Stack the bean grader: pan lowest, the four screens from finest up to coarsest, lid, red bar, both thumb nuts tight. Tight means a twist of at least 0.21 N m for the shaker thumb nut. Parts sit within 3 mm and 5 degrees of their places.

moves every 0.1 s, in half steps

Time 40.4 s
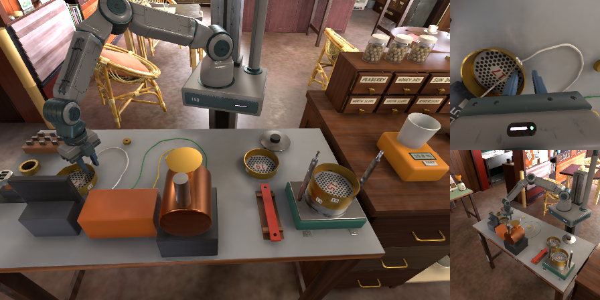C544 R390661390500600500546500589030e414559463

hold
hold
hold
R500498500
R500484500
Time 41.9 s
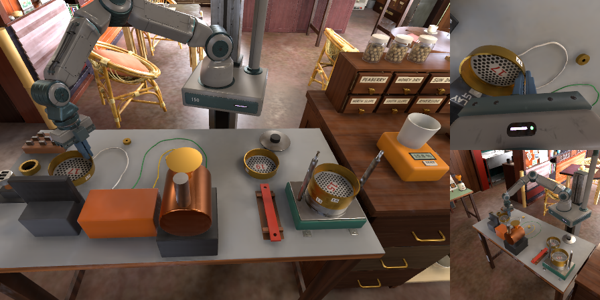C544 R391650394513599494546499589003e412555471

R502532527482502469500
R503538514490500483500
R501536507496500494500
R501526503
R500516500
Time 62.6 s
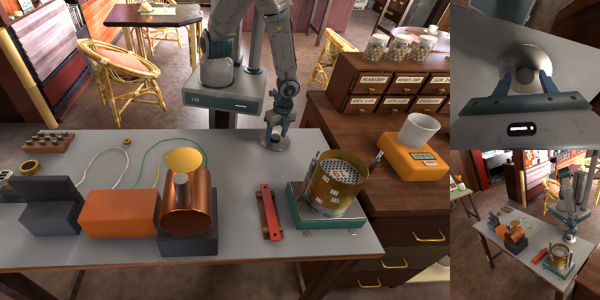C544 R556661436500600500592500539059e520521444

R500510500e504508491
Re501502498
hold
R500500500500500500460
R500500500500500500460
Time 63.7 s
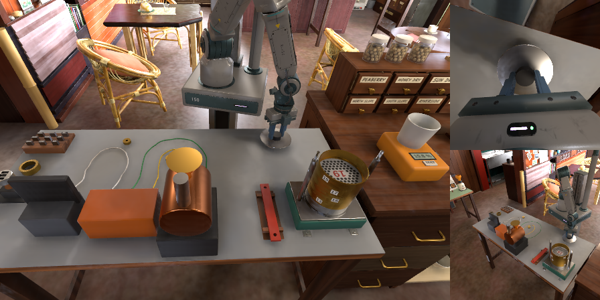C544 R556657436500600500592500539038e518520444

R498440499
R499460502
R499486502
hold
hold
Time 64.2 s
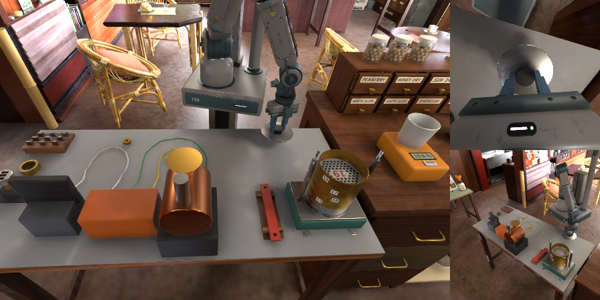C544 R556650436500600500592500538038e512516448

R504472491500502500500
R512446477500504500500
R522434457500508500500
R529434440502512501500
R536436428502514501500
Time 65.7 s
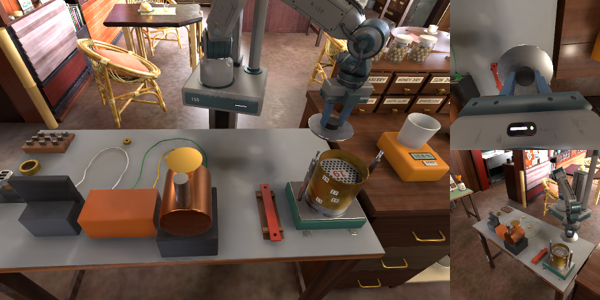C544 R580605385500600501600500505038e513522440

R512506401498502499500
R506510401498502499500
R504510406
R504510422
R503506441
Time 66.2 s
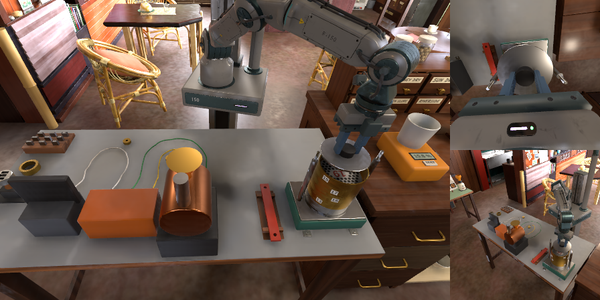C544 R582607361500600501600500504038e522541426

R500502468
hold
hold
hold
R500510500
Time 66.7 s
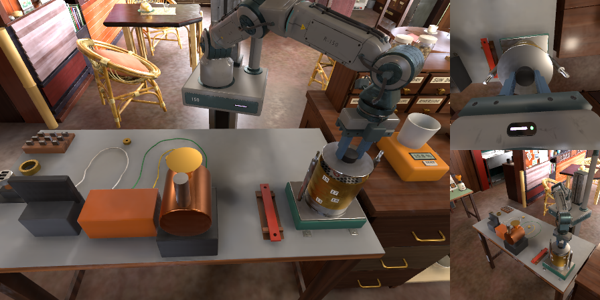C544 R582608358500600500600500504038e524545425

R500522500e495510491
R500526500
R500520500
R500512500
R500508500
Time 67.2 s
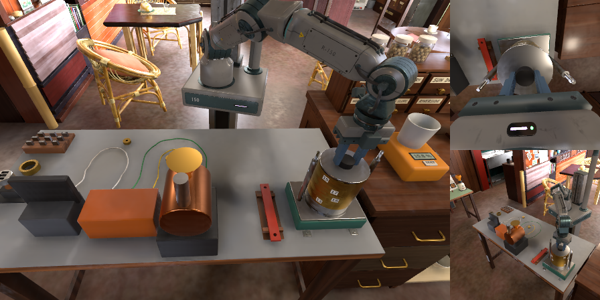C544 R582613358500600500600500505038e523546423

hold
hold
hold
R497500501500500500519
hold
R500498500
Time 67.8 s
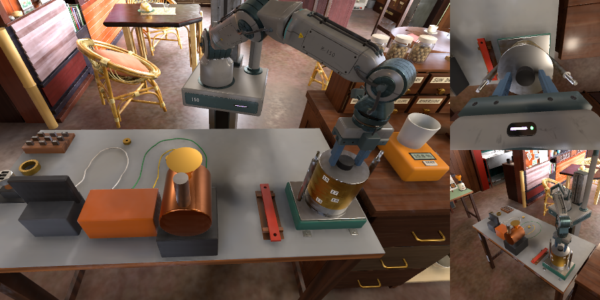C544 R582614358500600500600500504057e523546423

hold
R500484500
R499452502
R494438515500500500490
R485454537500502500500
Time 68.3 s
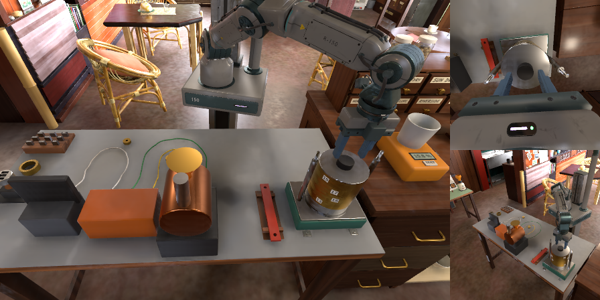C544 R582606359500600500600500504047e523543425

R461480553500504500500
R434504561500508500500
R413522555500508500500
R403530542500508500500e424446533
R400536533502508501500
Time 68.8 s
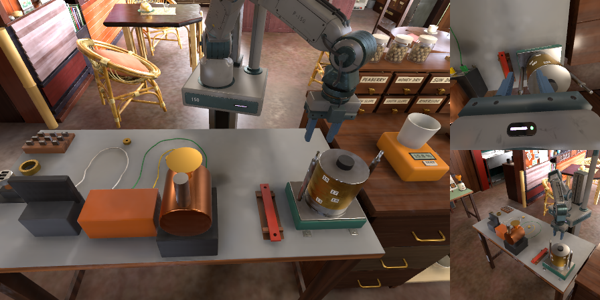C544 R563607373500600499600500498047e505525435

R401544531502508501500
R404552530502508501500
R406556529500508500500
R407558527500508500500
R409558527500506500500
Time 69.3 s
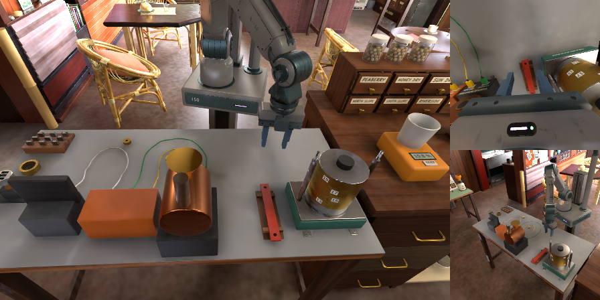C544 R537622381500600500600500491047e492518442

R410560526500506500500
R408560525502508501500e457502504
R412556524502508501500
R419552523500506500500
R443536518500504500500
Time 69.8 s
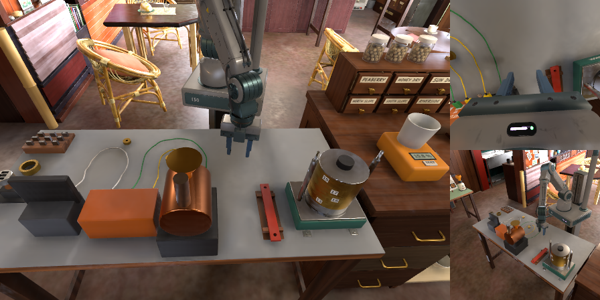C544 R513637387500600500599500484047e481518443

R473516508
hold
hold
hold
hold
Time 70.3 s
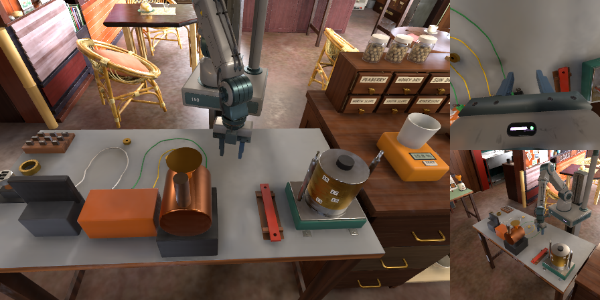C544 R510639388500600500599500484047e480518443

B502500505
B508500518
R503500499 B516501537
B524501553
B528502561
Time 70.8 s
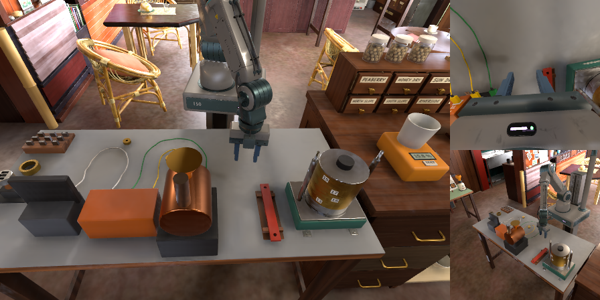C544 R524639383500600500600500495047e486518436

B528502561
B524501555
B519501540
B511500524
R497500501
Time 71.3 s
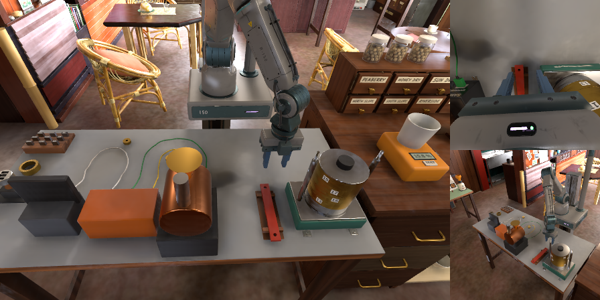C544 R544640379500600500599500511047e499519424

hold
hold
hold
hold
hold
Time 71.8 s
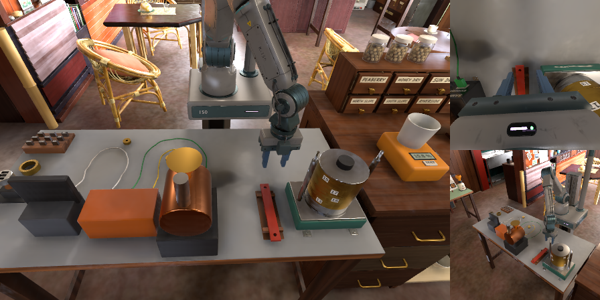C544 R543639379500600500599500511047e499518424

R491514481500502500500
R483530458500504500500
R480540442500506500500
R485542436500506500500
R491538442500506500500
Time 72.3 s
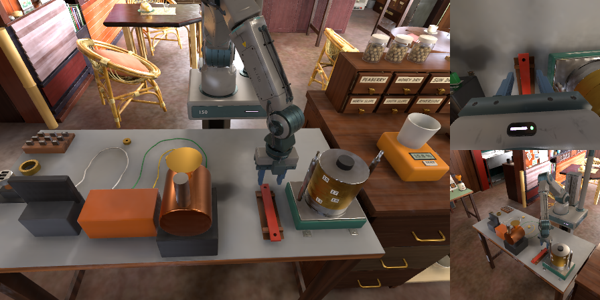C544 R539648366500600501600500506047e499526415

R496530453
R498514473498502499500
hold
hold
hold
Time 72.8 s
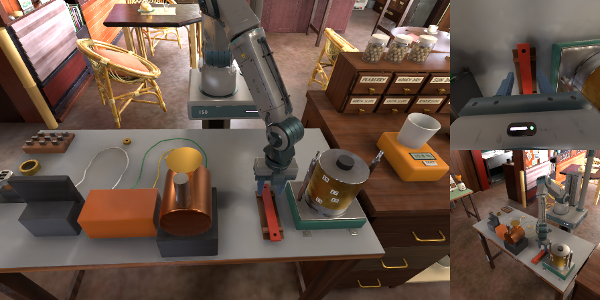C544 R539651361500600500600500505047e499531411

R501518498
R503534497
R503542497
R501540498
R498530499
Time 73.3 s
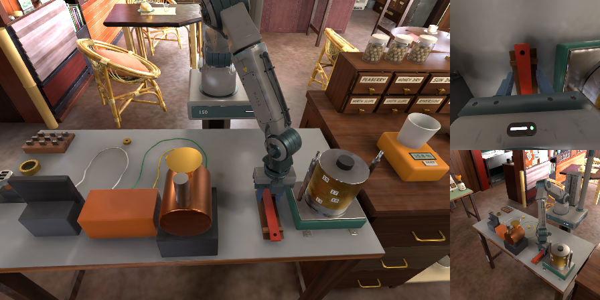C544 R539660361500600500600500505047e501536407

R500522500
hold
R499504502
hold
R500500500500500500460
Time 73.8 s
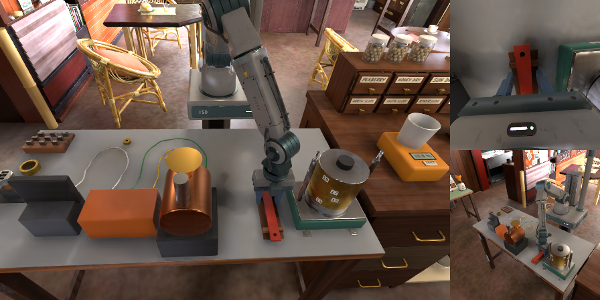C544 R539662361500600500600500505044e501538406

R500500500500500500460
R500500500500500500470
hold
R500492500
R500476500
R500458500e485478515
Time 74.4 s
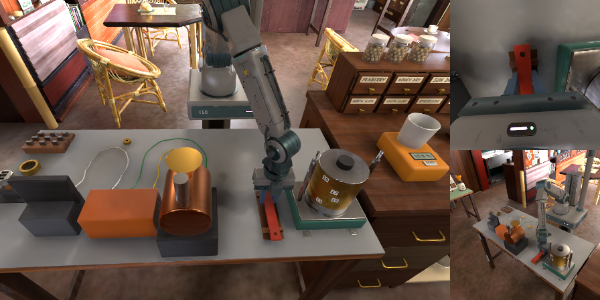C544 R539660361500600500600500505027e501536407

R500440500
R500448500
R500474500
R500494500
hold
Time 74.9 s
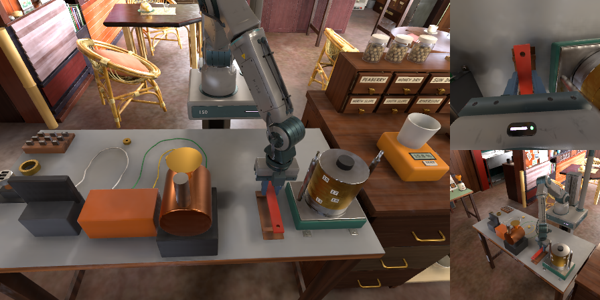C544 R539651361500600500600500505027e499531411

hold
R497470497500492500500
R492440494500484500500
R486422492500476500500
R483422489500468500500
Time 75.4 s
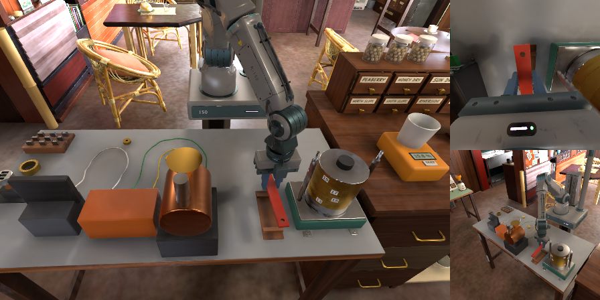C544 R538640360500600500599500516027e495527415

R484426487500464500500
R486430486500464500500
R492434488500464500500e477488514
R500436489500464500500
R508436490500464500500
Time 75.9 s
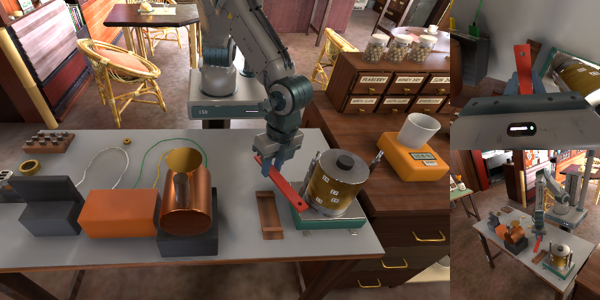C544 R535621356500600500588500548027e489522420

R516436493500464500500
R524438495500464500500
R530440495500464500500
R535442499500464500500
R540446503500464500500
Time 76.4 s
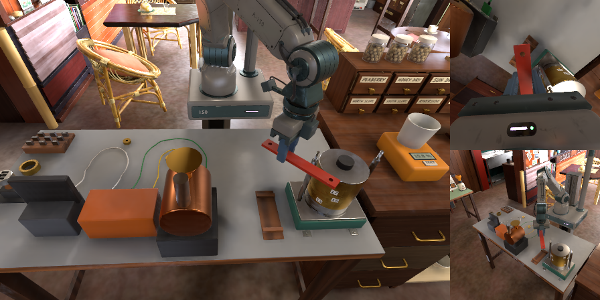C544 R542604355500600500566500575027e490520422

R545450507500464500500
R547456513500464500500
R550464520500464500500e512502496
R554474526500464500500
R554490526500464500500
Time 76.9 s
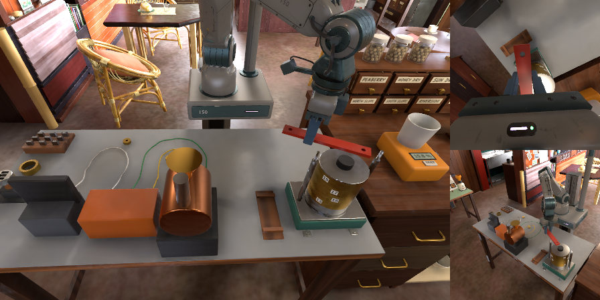C544 R555593359500600500537500593027e494520422

R554504526501464498500
R554516526501464498500
R550522525500464500500
R549528522500466500500
R542530519500470500500
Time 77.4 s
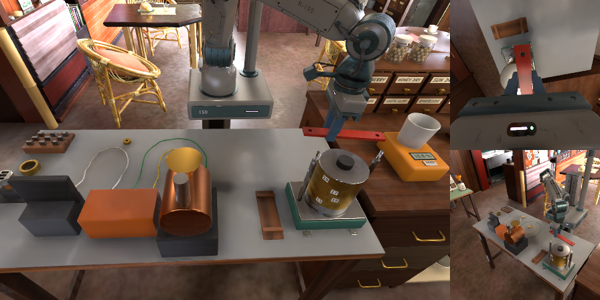C544 R569598366500600500503500600027e500523419

R523518512501482498500
hold
R500500500
R500500500
R502500496
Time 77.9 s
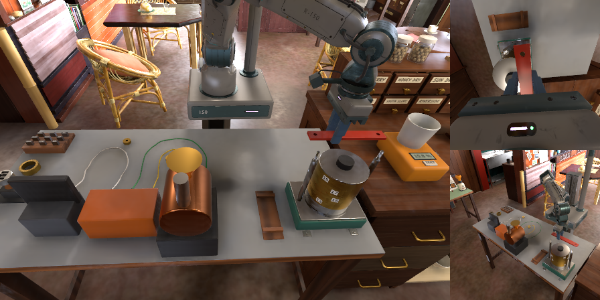C544 R572601368500600500495500600027e501524418

R501498477
R501500455500498500500
R501504451
R500504463
R501504481
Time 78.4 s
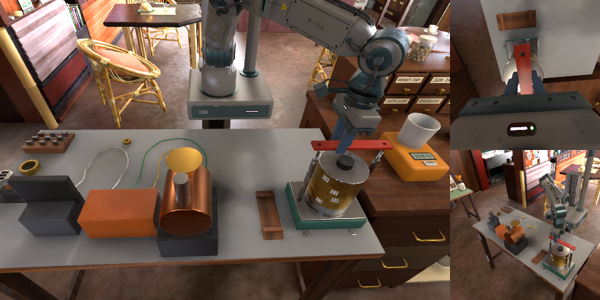C544 R573601359500600501495499600027e504529413

R501508492
R501510498
R500510500
R500512500
R500512500
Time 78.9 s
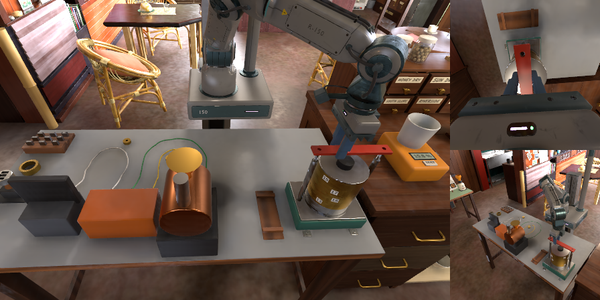C544 R573604358500600500495500600027e505531412

hold
hold
hold
hold
R500510500
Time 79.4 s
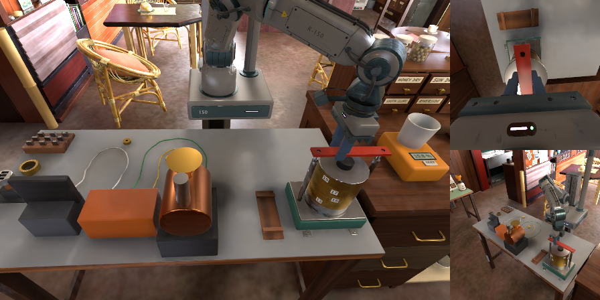C544 R573605358500600500495500600027e505531412

R500522500e495510491
R500526500e495510491
R500522500e498508495
R499516502e499504497
R500510500e499502497
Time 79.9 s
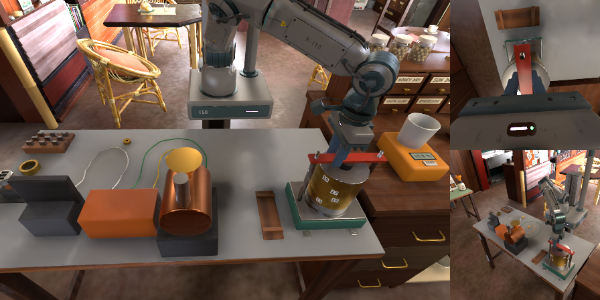C544 R573611358500600500495500600027e504533410

R498504499e499502497
hold
hold
hold
R500500500500500500518
hold
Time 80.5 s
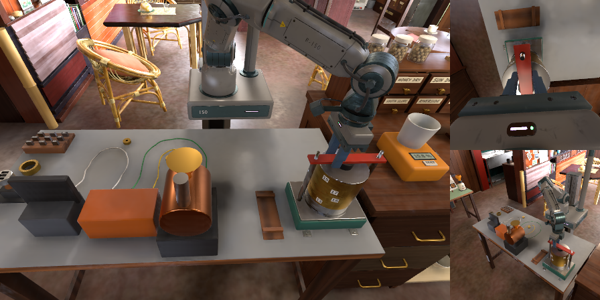C544 R573611358500600500495500600044e504533410

hold
hold
R500484500
R500454500
R487436501
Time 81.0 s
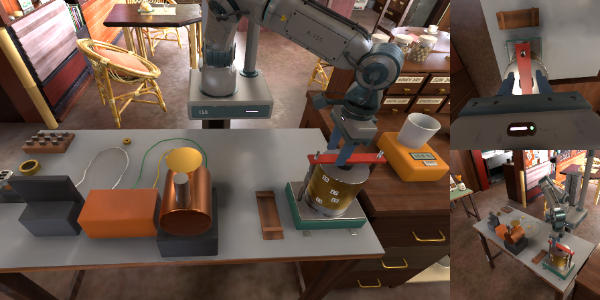C544 R573605357500600500495500600045e504532411

R463438500500502500500
R435456501
R411478507500504500500
R400502517500504500500e428466538
R401524531500504500500e429470540
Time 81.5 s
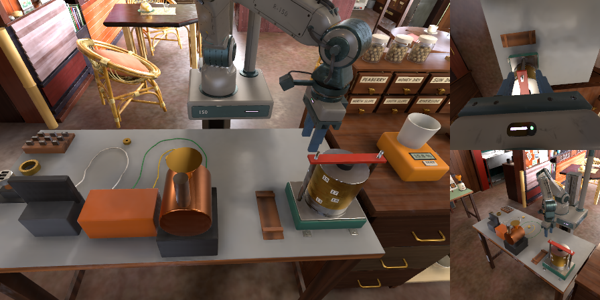C544 R552599360500600500498500600045e491523419

R406540539500504500500e437470543
R409546543500504500500e445472544
R411546543502504501500e451476545
R409548543502504501500e457482543
R412548542500504500500e458484543
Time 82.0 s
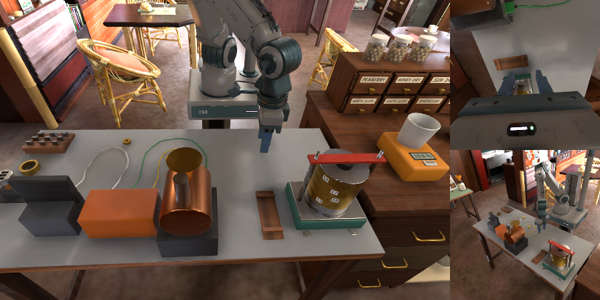C544 R527611371500600500501500600045e476516432

R412546542500504500500e462484541
R411546543e464486539
R411546543502504501500e465490538
R411546543e468494536
R411544543499504502500e468496535
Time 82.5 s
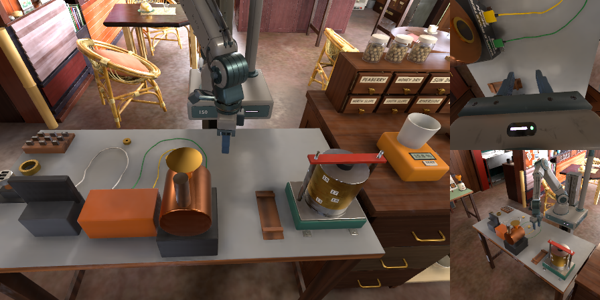C544 R503624383500600500505500600045e466513442

R408544544499504502500
R408542544500504500500
R408540544500504500500
R408538544500506500500
R408536544
